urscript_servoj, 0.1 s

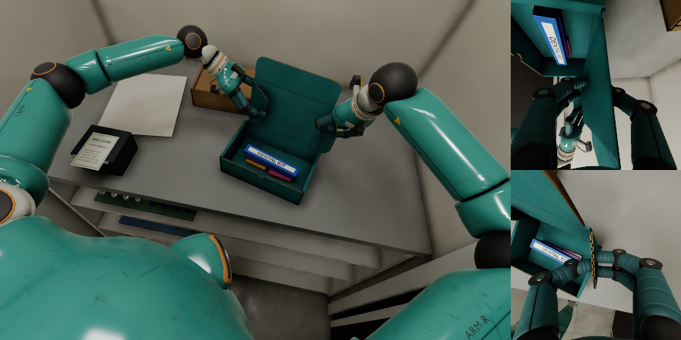R joints 95 59 -63 93 -91 77 -61, 573 -134 183, 32 23 -92, 46 -88 -6, 0, tips 0 -9 129, 12 6 130, -12 6 130. L joints 80 55 -56 81 -62 57 39, 588 69 158, 17 -76 -62, 99 15 8, 25, tips 0 17 146, 12 -20 147, -12 -30 147. Torso joints 471. Base. Camera 71 -125 667, 52 19 -83, 44 -89 7
servoj([1.6656, 1.0356, -1.1079, 1.6246, -1.5824, 1.3494, -1.0677]) # right
rq_move(255) # right
set_thumb([0.000, -0.009, 0.129]) # right
set_index([0.012, 0.006, 0.130]) # right
set_middle([-0.012, 0.006, 0.130]) # right
servoj([1.4036, 0.9677, -0.9727, 1.4101, -1.0904, 0.9917, 0.6743]) # left
rq_move(204) # left
set_thumb([0.000, 0.017, 0.146]) # left
set_index([0.012, -0.020, 0.147]) # left
set_middle([-0.012, -0.030, 0.147]) # left
set_torso([0.471])
set_base([0.000, 0.000, 0.0000])

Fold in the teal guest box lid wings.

servoj([1.6640, 1.0360, -1.1065, 1.6244, -1.5796, 1.3467, -1.0695]) # right
set_thumb([0.000, 0.007, 0.117]) # right
set_index([0.012, -0.007, 0.122]) # right
set_middle([-0.012, -0.008, 0.121]) # right
servoj([1.4103, 0.9552, -0.9754, 1.3946, -1.0930, 0.9918, 0.6726]) # left
rq_move(255) # left
set_thumb([0.000, -0.001, 0.137]) # left
set_index([0.012, -0.004, 0.141]) # left
set_middle([-0.012, -0.013, 0.142]) # left
set_base([0.000, 0.000, -0.0002])
